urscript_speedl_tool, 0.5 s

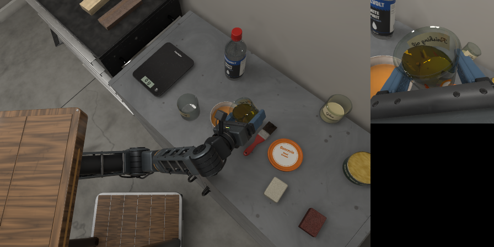R 93 777 325, 59 36 72, 76 -54 -36, 79. Camera 932, -13 92 36, 99 14 0

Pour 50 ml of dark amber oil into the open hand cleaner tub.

speedl(in_tool([-0.003, -0.009, 0.002, -0.14, 0.00, -0.31]), a=5)
rq_move(67)
